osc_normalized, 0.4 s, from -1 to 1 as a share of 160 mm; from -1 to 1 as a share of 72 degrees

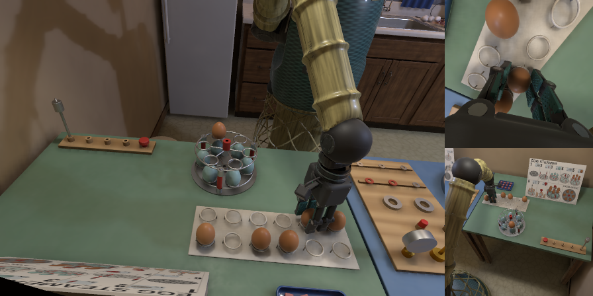R 767 129 43, 0 1 -100, -79 -61 0, 41. Base. Camera 1211 59 541, -73 -28 -62, -41 91 6

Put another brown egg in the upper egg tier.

[-0.034, -0.055, 0.204, 0.000, 0.000, -0.032, 0.30, 0.000, 0.000, 0.000]
